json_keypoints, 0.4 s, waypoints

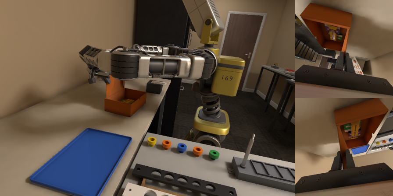R 506 -36 1027, -1 70 -71, -100 -1 0, 14. L 505 152 1028, 0 -70 -71, 100 0 0, 5. Base. Camera 7 909 1277, 31 -89 -34, -93 -36 9
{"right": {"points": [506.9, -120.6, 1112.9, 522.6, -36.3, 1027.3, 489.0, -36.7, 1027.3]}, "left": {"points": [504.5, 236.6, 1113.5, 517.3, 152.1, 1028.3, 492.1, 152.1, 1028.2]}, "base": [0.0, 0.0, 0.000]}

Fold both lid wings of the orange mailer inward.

{"right": {"points": [506.1, -145.1, 1112.5, 524.5, -60.9, 1026.9, 486.9, -61.0, 1026.9]}, "left": {"points": [505.1, 234.0, 1111.9, 516.8, 149.2, 1027.0, 493.1, 149.1, 1027.0]}, "base": [0.0, 0.1, 0.000]}
